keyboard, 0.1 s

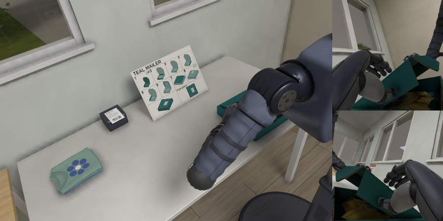R 461 780 987, -80 42 -43, -50 -86 8, 34, tips 16 23 124, 21 72 125, 4 71 125, -12 72 121, -27 74 110. L 268 779 863, 73 42 54, -14 86 -48, 34, tips 15 -22 125, 21 -71 125, 4 -71 125, -12 -72 122, -27 -74 109. Base. Camera 902, -9 63 77, 99 14 0

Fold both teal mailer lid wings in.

R> d1 f4 s1 i1 j1 thumb -1 -1 0 L> f4 s1 i1 j1 x1
